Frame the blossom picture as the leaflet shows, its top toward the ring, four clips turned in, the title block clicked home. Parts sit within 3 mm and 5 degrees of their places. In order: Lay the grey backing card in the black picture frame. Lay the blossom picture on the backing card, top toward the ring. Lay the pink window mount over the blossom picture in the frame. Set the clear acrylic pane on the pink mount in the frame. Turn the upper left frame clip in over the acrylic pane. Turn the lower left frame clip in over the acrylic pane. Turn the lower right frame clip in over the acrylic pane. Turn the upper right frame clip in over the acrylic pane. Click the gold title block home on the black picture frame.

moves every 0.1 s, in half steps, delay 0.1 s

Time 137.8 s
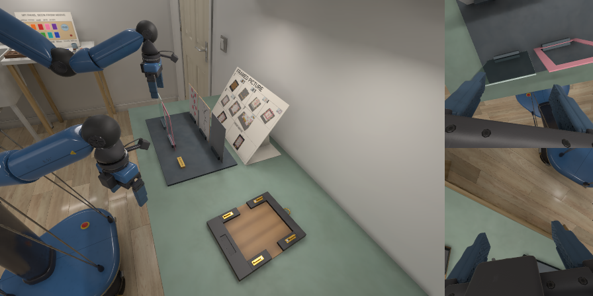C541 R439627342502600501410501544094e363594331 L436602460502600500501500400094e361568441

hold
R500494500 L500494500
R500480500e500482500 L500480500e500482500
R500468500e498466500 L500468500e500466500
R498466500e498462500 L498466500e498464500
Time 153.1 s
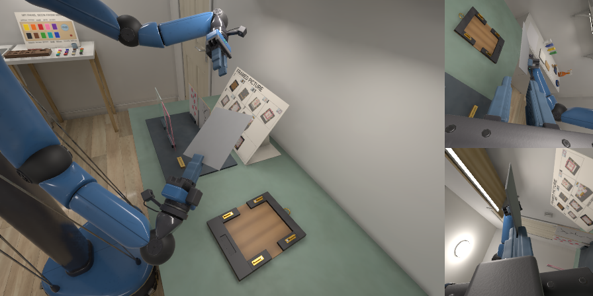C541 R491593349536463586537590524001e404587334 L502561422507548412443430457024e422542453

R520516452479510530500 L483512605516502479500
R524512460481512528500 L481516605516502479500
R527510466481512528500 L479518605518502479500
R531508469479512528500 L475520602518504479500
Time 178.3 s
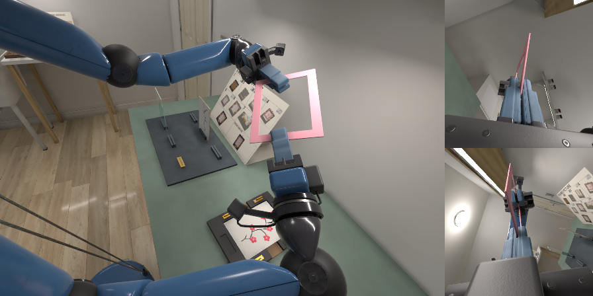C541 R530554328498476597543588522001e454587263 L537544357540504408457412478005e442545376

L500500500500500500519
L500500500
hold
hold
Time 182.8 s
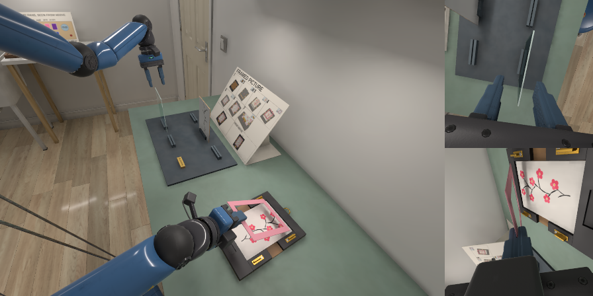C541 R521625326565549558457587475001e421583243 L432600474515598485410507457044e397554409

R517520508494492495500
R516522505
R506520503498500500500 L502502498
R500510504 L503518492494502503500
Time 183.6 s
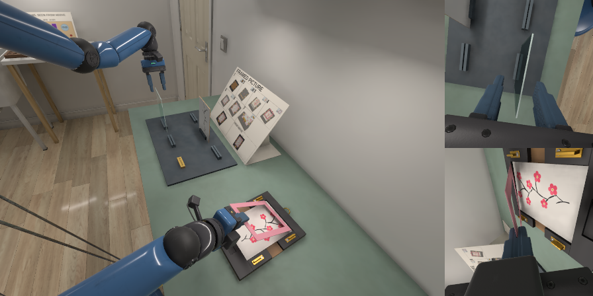C541 R524630328564550558458586472001e424584246 L433607472511597478409501458042e398551410

R504502500 L505546488
R504500500 L503526492
L500508498
hold
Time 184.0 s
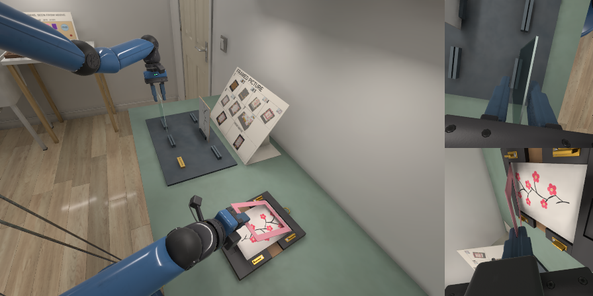C541 R524631329564549559457587474001e424584247 L434617469511597477410500457028e399553409

R500500500502500500523 L498498500500500500472
hold
L500500500
hold
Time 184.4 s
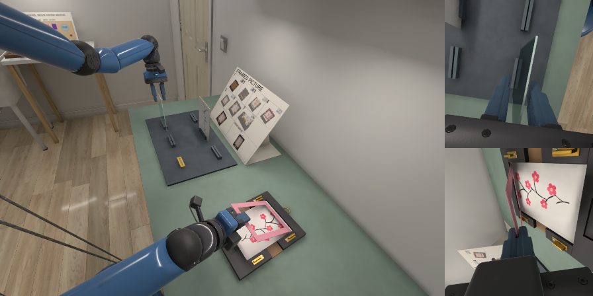C541 R524631329564549559457587475010e424585247 L434617469511597477410500457028e398553409

hold
hold
hold
hold
R498514498493500507500 L500476500
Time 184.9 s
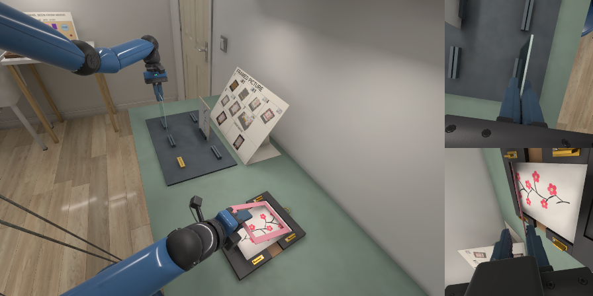C541 R524631329564549559457587475023e424585247 L434617469511597477410500457006e399553409

R494530495488500517500 L502450500
R491540493486502525500 L518434502498498502500
R487544491483502531500 L538428503494494501500
R485542491483500531500 L556424499488490499500
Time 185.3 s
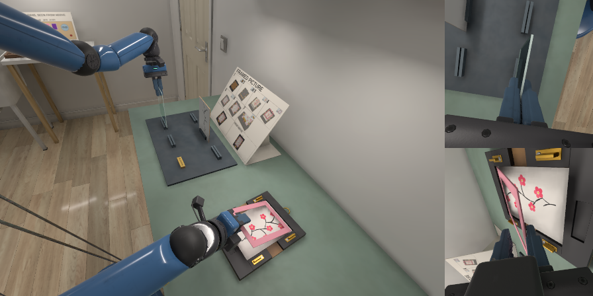C541 R523637328559560555447579469023e426585248 L436608470511597477410500457006e399552409

R485536491483500529500 L571426490486488499500
R489526493486500523500 L578432479482484500500
R492518495491500515500 L581438469480482500500
R492512495495500512500 L582444457478482498500
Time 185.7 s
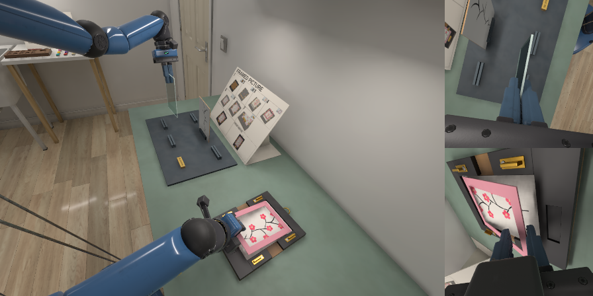C541 R520645326544577546432563461023e430586252 L450593468513594468414494449006e407539415

R491506493495500508500 L581450447476482498500
R489496493 L580456439474482500500
R486484495500498500500 L578462433472482500500
R492456499502494498500 L573468428470480499500
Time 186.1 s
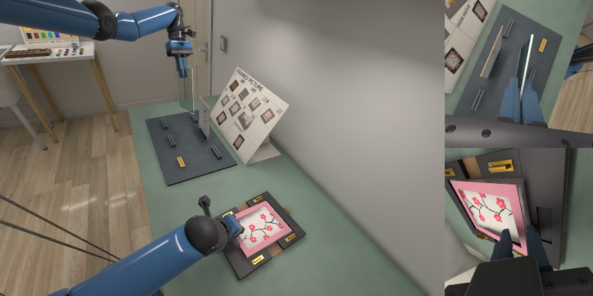C541 R518646325540581544429557459023e431586252 L468582457519586454422484439006e416528415

R499426508504492496520 L567474426470480501500
R514408519508486495500 L563478425470482503500
R530406525511478491500 L561482423468484503500
R542418524515476485500 L559484423468486503500
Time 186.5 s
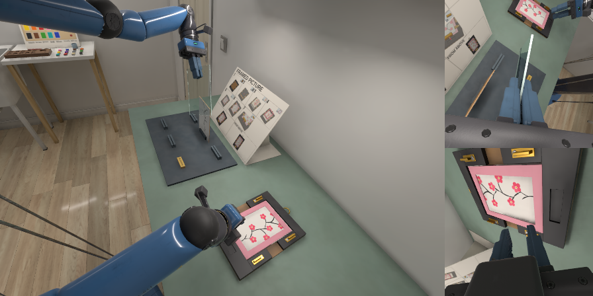C541 R518632327539578549433561456032e430586252 L484576440526575439432469434006e422527412

R546438522519474484500 L557484423467486505500
R545452518521472486500 L553484422465486505500
R539460515521472490500 L551482422465486505500
R529462515521470490500 L549482424467488505500
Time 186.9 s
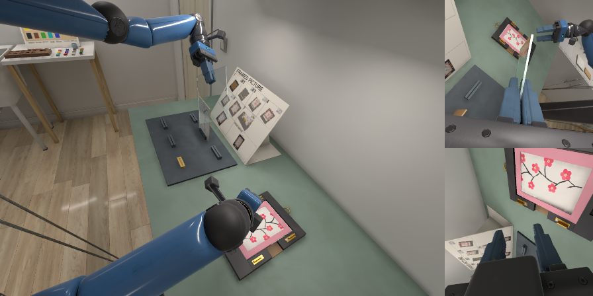C541 R528617331535566566450573454043e435587258 L496573423531558425440450437006e427529407

R521462514519470490500 L547482422467490507500
R515462513519470490500 L545480420465490507500
R511460511519470490500 L543478419465490507500
R509456507519470488500 L541474419465490507500
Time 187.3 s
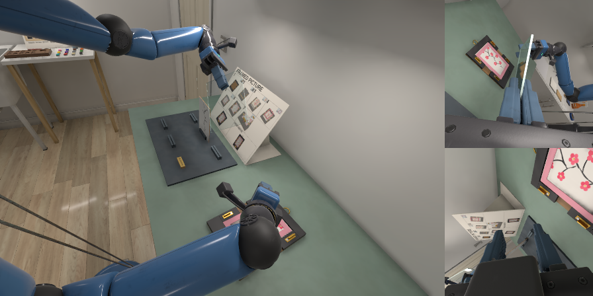C541 R533609335523553582466583456043e444588262 L507569406535540415449432447006e430535400

R506452505519472488500 L539472417465492507500
R504450500521472486500 L538468415465492507500
R502450498521472484500 L533464417465492505500
R501450494521474484500 L526466428472494504500
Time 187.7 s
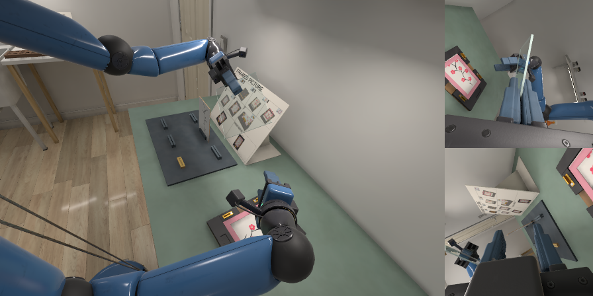C541 R534599336508538592484592464043e452588264 L516563388539519410456418464006e432546390

R499448492522476482500 L519470443478496502500
R499446490522476480500 L509482469486498501500
R499448488522478480500 L501494492
R497448486522480480500 L500498502
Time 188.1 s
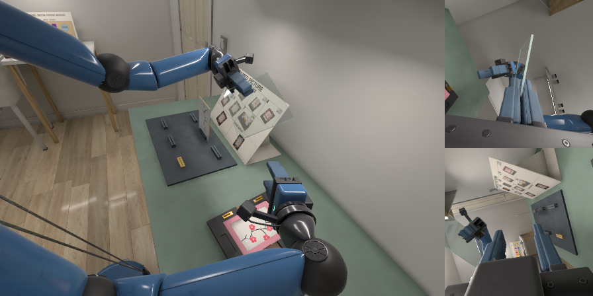C541 R535587334494522597503598478043e460587264 L521557376542505409459412477006e431553383

R496448482522480480500
R496448480522480478500
R496450478522480478500
R494450475524482478500
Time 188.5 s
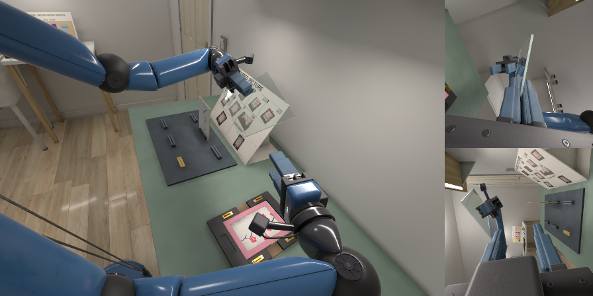C541 R534576330481508598521598496043e466585264 L521557376542504409459412477006e431553383

R492452475524484476500
R492458481522486478500
R489464489518486481500
R485474509511490489500
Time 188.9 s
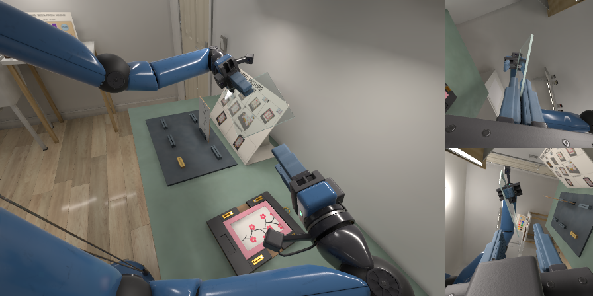C541 R532566325469495595537591517043e472584264 L521557376542504409459412477006e431553383

R483486531506496495500
R480492546
R480494550
R487496533
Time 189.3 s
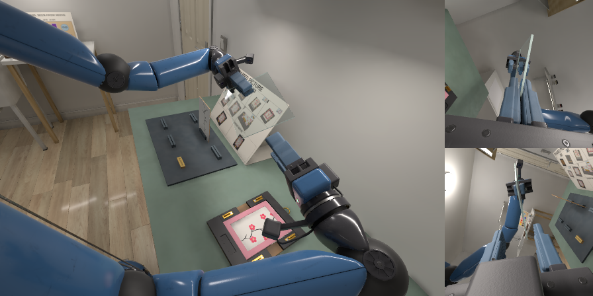C541 R529562330465491593541588524043e472583265 L521557376542504409459412477006e431553383

R495498512
hold
hold
hold
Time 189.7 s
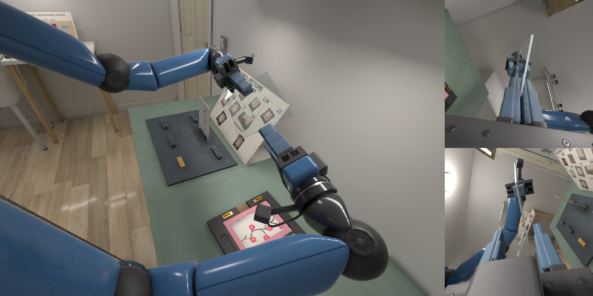C541 R527562335465491593541588524043e471584266 L521557376542504409459412477006e431553383

hold
R497504514500500500482
R494506528
R493506532
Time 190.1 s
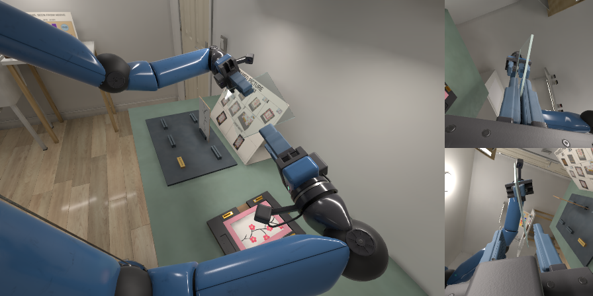C541 R527562336465491593541588524043e471584267 L521557376542504409459412477006e431553383

R491502531
R489500529
R490498527
R492498517
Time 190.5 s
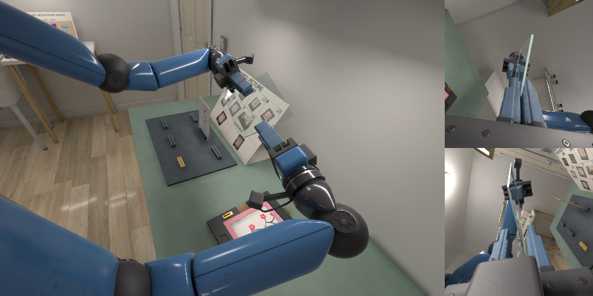C541 R525563343465491593541588524025e470584268 L521557376542504409459412477006e431553383

hold
hold
R500498498500500500474
hold
hold
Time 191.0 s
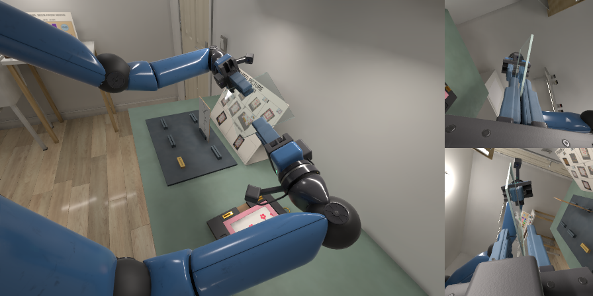C541 R525562345465491593541588524025e470584269 L521557376542504409459412477006e431553383

R500500500
hold
hold
hold
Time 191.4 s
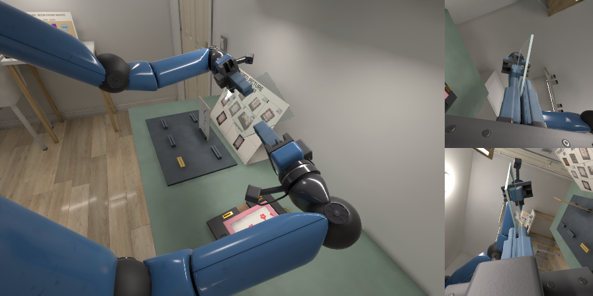C541 R525563345465491593541588524001e470584269 L521557376542504409459412477006e431553383

hold
L500500498500500500518
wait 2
L498498500
hold
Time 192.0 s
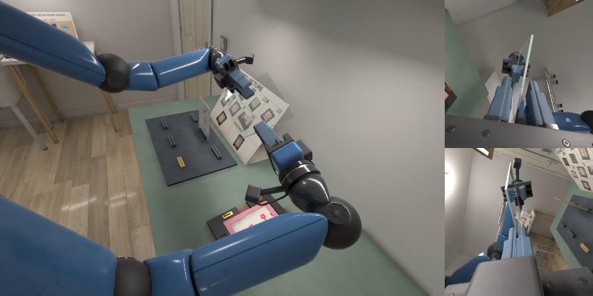C541 R525563345465492593541588524001e470584269 L521557376542504409459412477024e431553383

hold
R503500488 L495500514
R511502471498502500500 L483498537
R519508464496508504500 L471504562504500498510
R523514468493516509500 L461520581512500497500
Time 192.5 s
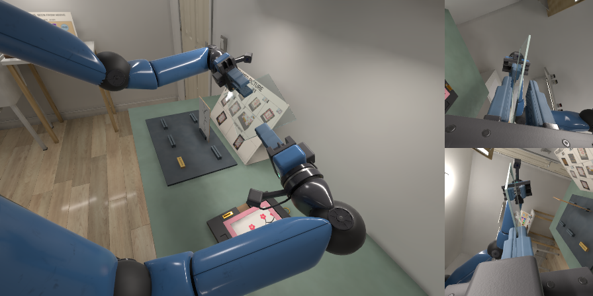C541 R526563342465492593541588523001e470584268 L519556379542504409459412477024e430552385

R524518476489522515500 L455536582523500494500
R524520482486526517500 L452552572531502493500
R521520484486528517500 L453560556535506491500
R522520482488528517500 L457562538535508491500
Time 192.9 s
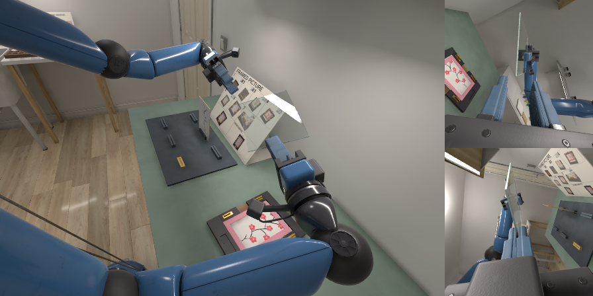C541 R531567336481498598535593509001e465585265 L510564396542516411455418464034e427547394

R520522482488528517500 L462560525535510491500
R519522484488528517500 L466560517537510491500
R517520485488530517500 L467560513537512493500
R515520487488530517500 L467558511535514493500
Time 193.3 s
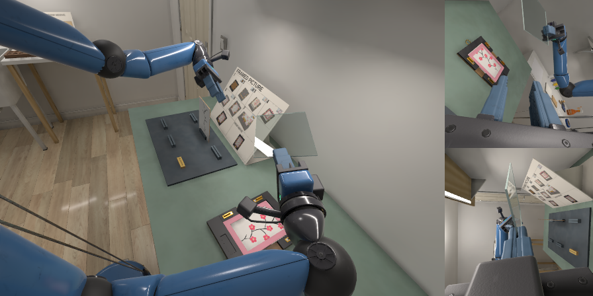C541 R536572333502506600523597494001e458587264 L501578403538537415447434447034e424549396

R511520491488528517500 L469556509533514493500
R507518493488528517500 L469556507533514493500
R502518496486530517500 L469556505535514493500
R496520502486528517500 L469554505535516495500
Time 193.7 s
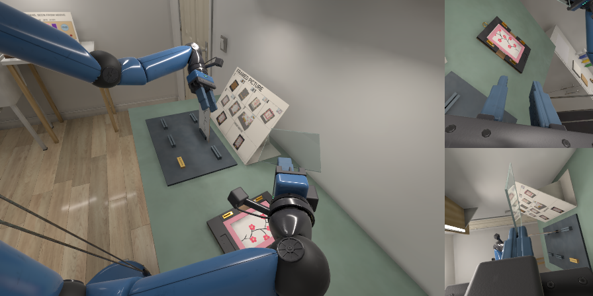C541 R539576331523517596506598481001e449588263 L494590405532556424437452439034e420555392

R487522511486528517500 L467552505533516495500
R480524518484528517500 L467552505533516495500
R472528524485528515500 L465552505532518497500
R466538525487528515500 L463550505532518497500
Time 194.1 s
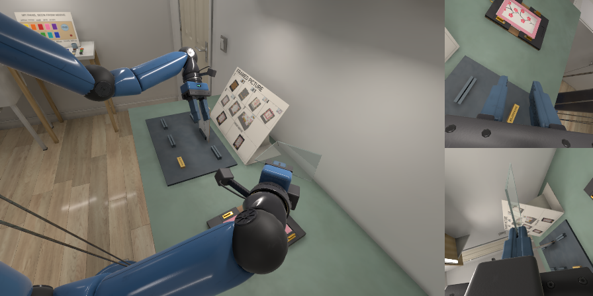C541 R537582333539532586488595470001e440588261 L487602407526573437428471437034e416563387

R464554517489530513500 L462550503532518499500
R468572503493532511500 L462552501532518499500
R469586487497530512500 L458556496532518499500
R472594473499526510500 L454560494532520501500
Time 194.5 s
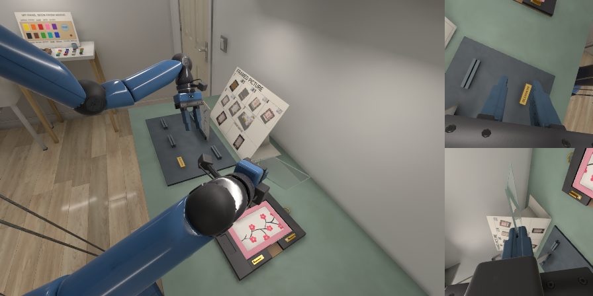C541 R529594337554544572471590467001e431587254 L479614408520586453419487442034e410570379

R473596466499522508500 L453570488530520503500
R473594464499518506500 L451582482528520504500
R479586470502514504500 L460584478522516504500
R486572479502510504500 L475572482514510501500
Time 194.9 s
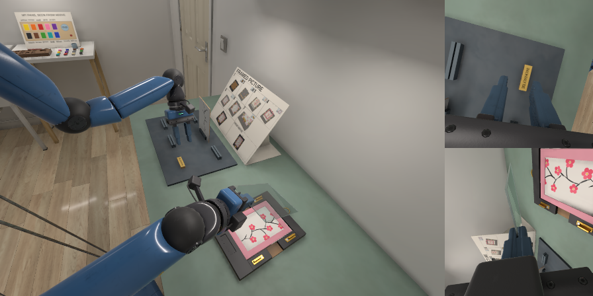C541 R524615330563548561460587472001e423584246 L469630405513595471411498454034e402579369

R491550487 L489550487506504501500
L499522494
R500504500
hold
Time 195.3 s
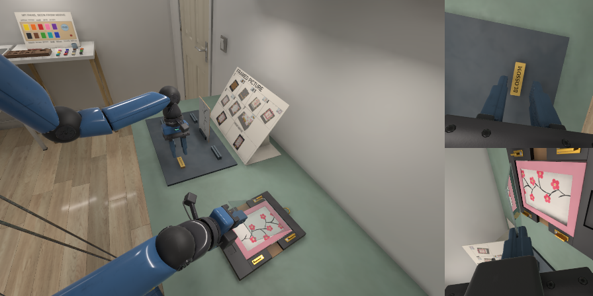C541 R521626327565549559457587475001e421583244 L466641402511597477409500458034e398581364

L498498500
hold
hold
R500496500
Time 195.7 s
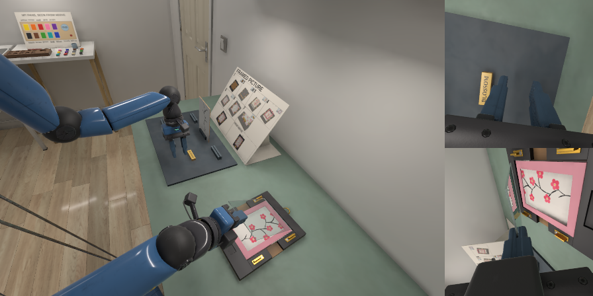C541 R521626327564549559457587475001e421583244 L465641402511597477409500458034e398581364

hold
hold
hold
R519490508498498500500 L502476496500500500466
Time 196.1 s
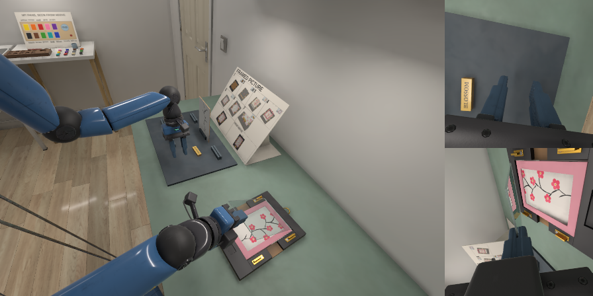C541 R521625327564549559457587475001e421583244 L465641402511597477409500458034e398581364

R541480518 L511450489
R561470519496494502500 L530434477500500502500
R573462514494492501500 L547430464497500506500
R578452499496488502500 L560438451497500506500
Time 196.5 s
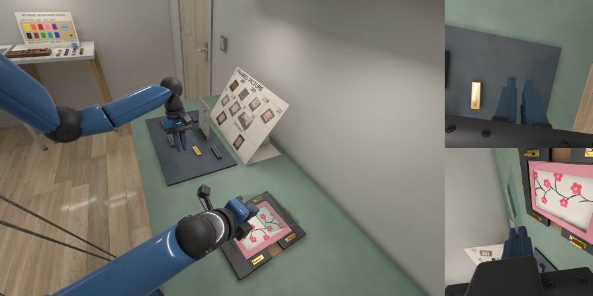C541 R531620330562551559457586471001e427585250 L470630398510597477409499457005e400581364

R572450478500486500500 L567450444497498506500
R560452455502484498500 L568466438497498506500
R547454442504484498500 L568482430499498506500
R535462445506488499500 L565498425502496504500
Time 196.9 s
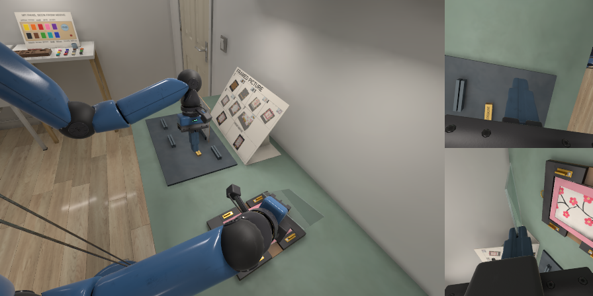C541 R546610324555551566461585466001e437588259 L484620386505597475410494456000e410577363

R524472456504490498500 L563510423502496502500
R510486477 L557518421504496500500
R503494494 L553522418504496500500
L546528416504496500500
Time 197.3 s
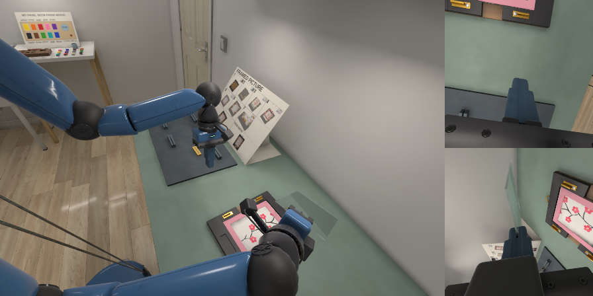C541 R550605316551549571463586466001e442588261 L498623368504598478412493454000e419573358

L542530415504496498500
L536532413504496498500
L532534412506496499500
L526538412506498497500
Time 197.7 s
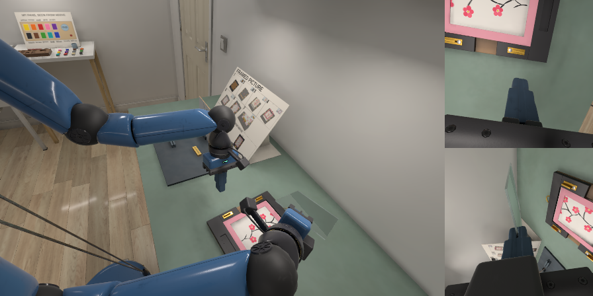C541 R550605316551550570463586466001e442588261 L507630349504598482413494451000e425571350

L522540412504498496500
L516544411504498496500
L511544417
L504546434502500496500
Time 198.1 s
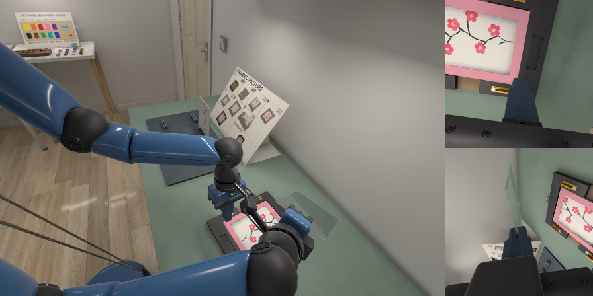C541 R550605316551550570463586466001e442588261 L511640330506599486414498449000e429568341

L500540456
L498524478
hold
hold
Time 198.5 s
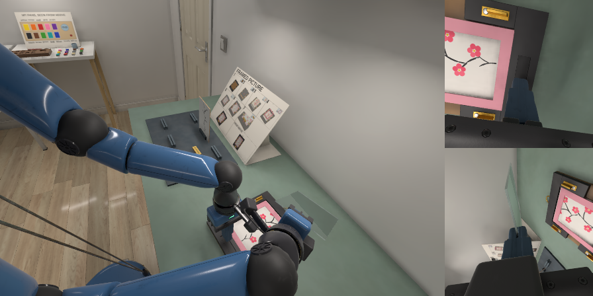C541 R550605316551550570463586466001e442588261 L512647321507599487414499450000e431566336

hold
hold
hold
R500500498 L500500500
L502500500
